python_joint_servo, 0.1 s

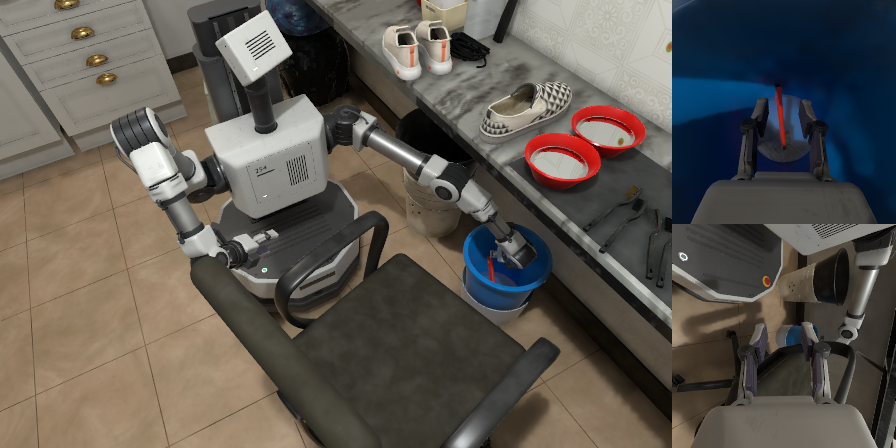R joints 157 9 123 36 -71 -41, 353 -135 613, -42 69 -59, -5 63 77, 43. L joints 84 28 36 -28 -72 -44, 504 610 228, -52 27 -81, 49 87 -3, 40. Torso joints 145. Camera 1134 -235 1576, -60 23 -77, 44 89 -8
right.servo_j([2.736, 0.164, 2.154, 0.636, -1.247, -0.707])
right.gripper.move(0.043)
left.servo_j([1.467, 0.489, 0.636, -0.481, -1.260, -0.771])
left.gripper.move(0.040)
torso.move(0.145)

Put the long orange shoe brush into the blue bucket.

right.servo_j([2.737, 0.165, 2.155, 0.636, -1.246, -0.707])
left.servo_j([1.559, 0.498, 0.644, -0.556, -1.365, -0.775])
